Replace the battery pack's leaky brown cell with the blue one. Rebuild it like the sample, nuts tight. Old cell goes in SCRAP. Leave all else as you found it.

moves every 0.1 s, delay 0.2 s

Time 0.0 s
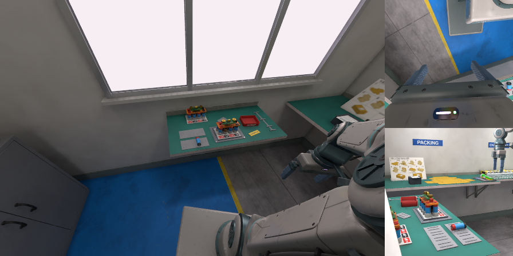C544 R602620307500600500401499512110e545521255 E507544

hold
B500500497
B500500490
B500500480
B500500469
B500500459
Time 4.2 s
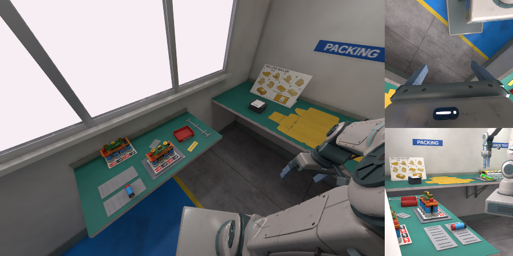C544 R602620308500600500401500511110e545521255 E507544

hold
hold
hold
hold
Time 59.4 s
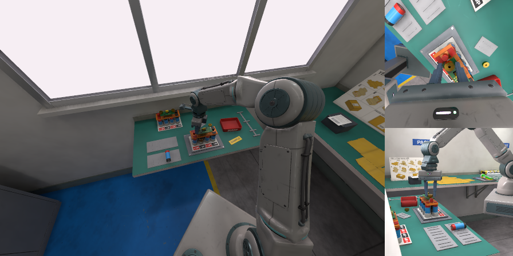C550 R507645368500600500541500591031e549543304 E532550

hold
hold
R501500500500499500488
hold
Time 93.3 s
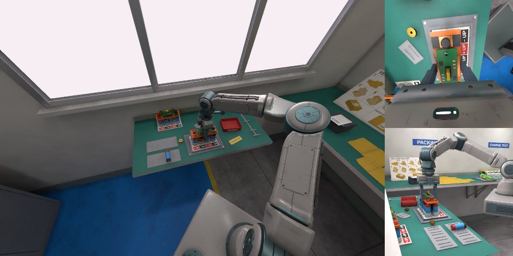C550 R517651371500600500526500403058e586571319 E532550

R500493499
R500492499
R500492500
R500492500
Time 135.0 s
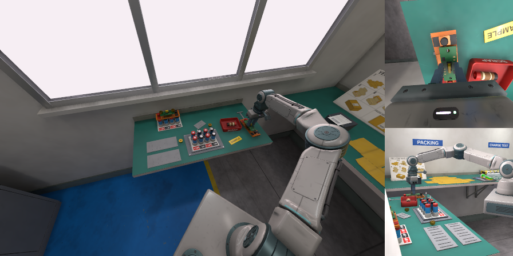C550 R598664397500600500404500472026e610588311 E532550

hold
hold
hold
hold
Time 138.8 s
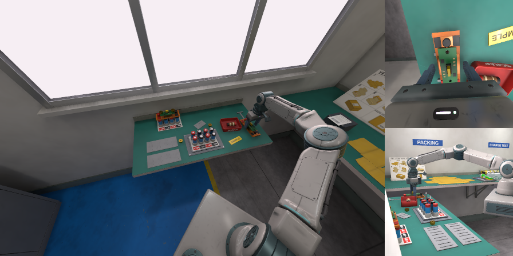C550 R599668397500600500405500468070e610590312 E532550

R500503500
hold
R500500500500500500480
hold
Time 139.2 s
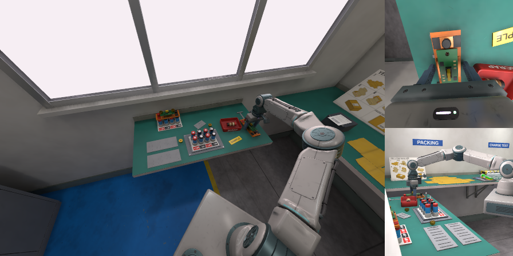C550 R599670398500600500405500468070e610592312 E532550

hold
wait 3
R500494500500500500490
R499487500500499500500
R495479499500496500500
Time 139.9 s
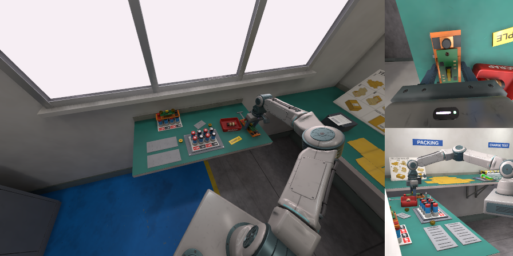C550 R599670398500600500405500468058e610591312 E532550

R490475496500493500500e501488495
R482473494500489500500
R476473493501487500500
R470476491500484500500
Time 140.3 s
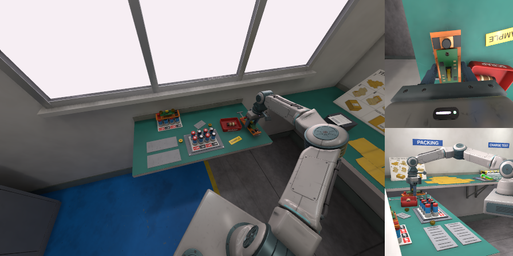C550 R596662396500600500408500462058e610586310 E532550

R467479490500483500500
R465482490500482501500
R465483490500481501500e496491498
R466485489500481500500
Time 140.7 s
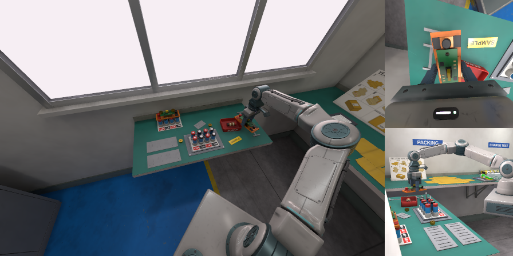C550 R583653393501600500419501441058e608579309 E532550

R467487489500481500500
R467488490500481500500
R467489490500481500500
R467490490500480500500
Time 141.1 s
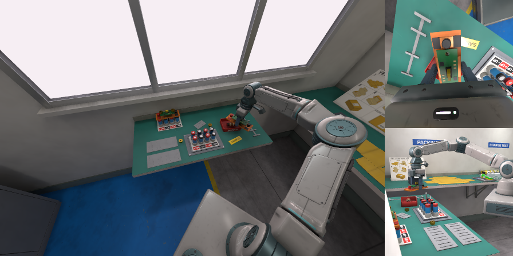C550 R569648388500600500438500421058e606575308 E532550

R466490490500480501500e494498504
R467490490500481501500e494499505
R467491490500481500500e492498505
R465492489500481500500
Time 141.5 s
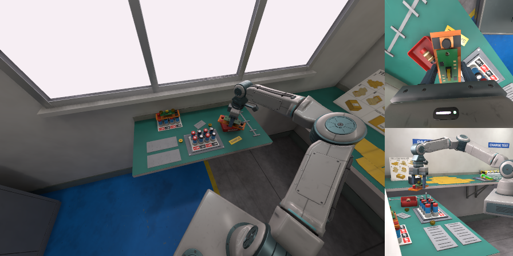C550 R555644384500600500463500407058e603574310 E532550

R464493489500481500500
R464493489500481500500
R463493489500481500500
R462494488500483500500e486501509
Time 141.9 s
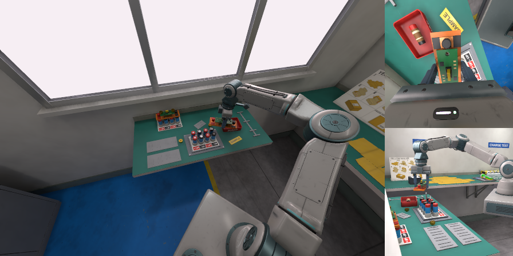C550 R541641379500600500490500401058e598572313 E532550

R462495488500484501500
R464498489500486501500
R468501490500488500500
R477505493500491500500
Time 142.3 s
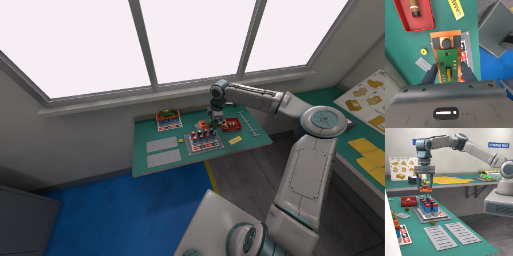C550 R526639374500600500514500401058e591572316 E532550

R486507495500495500500
R494505498500498501500
hold
hold
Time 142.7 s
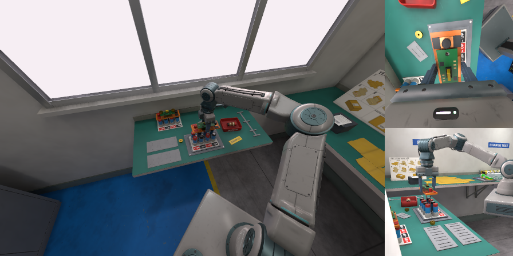C550 R517642372500600500525500403058e588573319 E532550

hold
hold
hold
R500499499
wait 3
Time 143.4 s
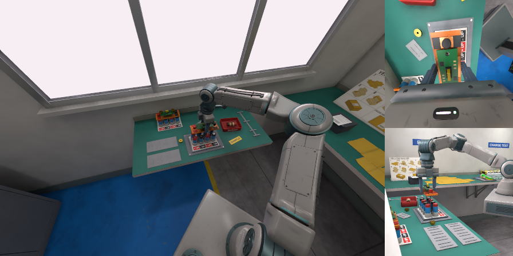C550 R517642372499600500525500403058e588573319 E532550

R500500500
R499502499500499499500
R499504498
R499505498
R500505499
R500505500
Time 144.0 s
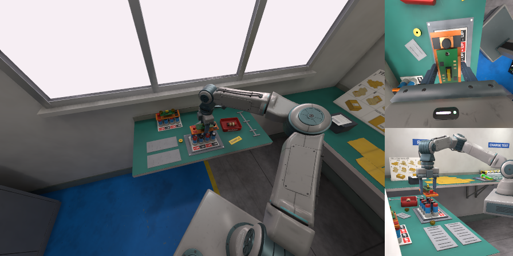C550 R516644371500600500526500403058e588574319 E532550

R500505500
R500504500e503506502
R501504500e503506502
R501504500e501503501
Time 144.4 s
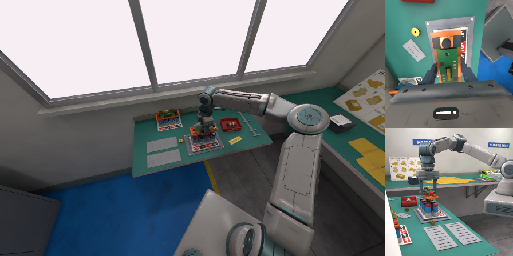C550 R516646371500600500526499403058e588575320 E532550

R500505499
R499505499
R500505500
R500505500
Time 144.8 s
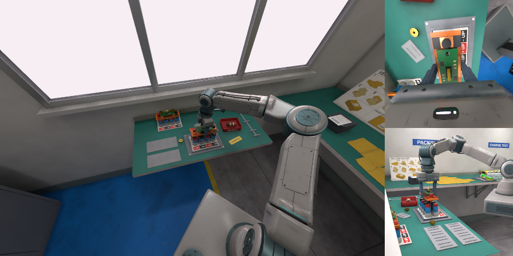C550 R516649371500600500526499403058e588577320 E532550

R500505500
R500505499
R500504499
R500504499
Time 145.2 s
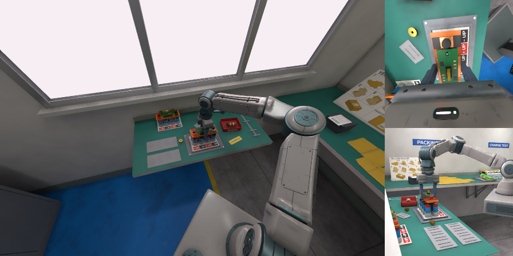C550 R516651371500600500526500403058e588578321 E532550

R500505500
R500505500
R500504500
R500499500
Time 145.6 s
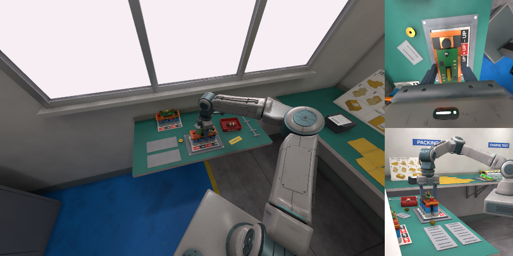C550 R516654371500600500526499403058e588579321 E532550

hold
hold
hold
hold
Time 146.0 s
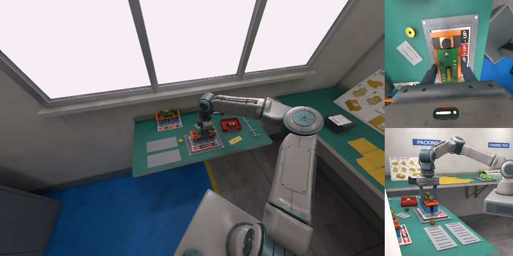C550 R516654371501600500526499403058e588579321 E532550

hold
R500500500500500501512
hold
hold
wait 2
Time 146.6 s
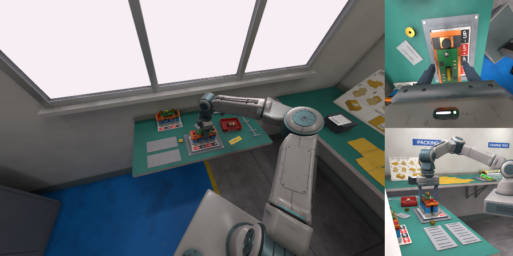C550 R516654371500600500526500403070e588579321 E532550

hold
R500489500
R499478500
R493472499501497500500
R484475498500494500500
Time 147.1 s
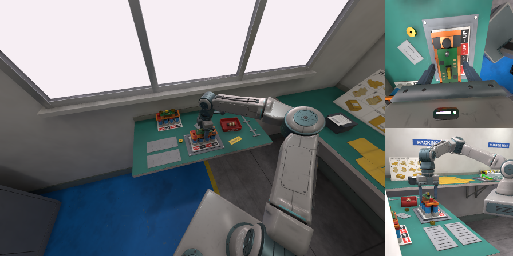C550 R516649371500600500526500403070e588576320 E532550

R468481497500488500500e479498508
R456489495500484500500e470504514
R452500494500481500500e466508516
R454507495500480500472e466511515
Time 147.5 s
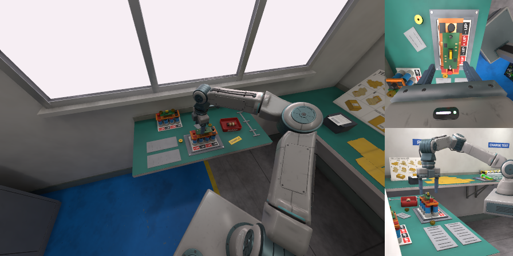C550 R505642370500600500541500409070e580575323 E532550

R458517496501480500500e468516515
R463526496501481500500
R471535496501482500500
R479541497500483500500
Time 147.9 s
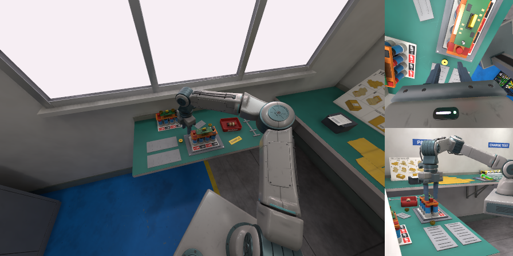C550 R487648368500600500565500424042e567580329 E532550

R488537498500487500500e491524509
R495528499500491501500
R499514500
hold
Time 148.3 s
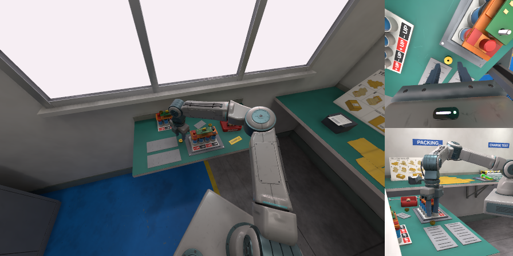C550 R481663367500600500578500438042e562590332 E532550

R500500500
hold
hold
hold
hold
